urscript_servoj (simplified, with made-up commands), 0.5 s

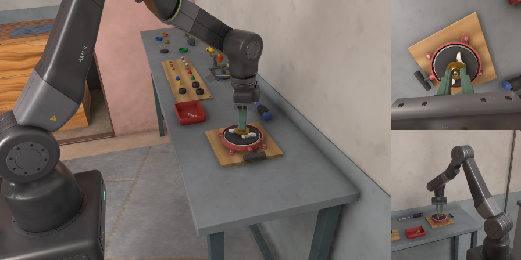R joints -22 44 80 0 55 42, 581 137 74, 0 0 -100, 35 94 0, 17. Torso joints 470. Base. Camera 309 -584 542, 15 83 -53, 97 -22 -6
servoj([-0.3783, 0.7725, 1.4007, -0.0015, 0.9644, 0.7356])
rq_move(216)
set_torso([0.470])
set_base([0.000, 0.000, 0.0000])

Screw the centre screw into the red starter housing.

servoj([-0.3770, 0.7737, 1.3988, 0.0022, 0.9672, -0.4227])
set_base([0.000, 0.000, 0.0001])
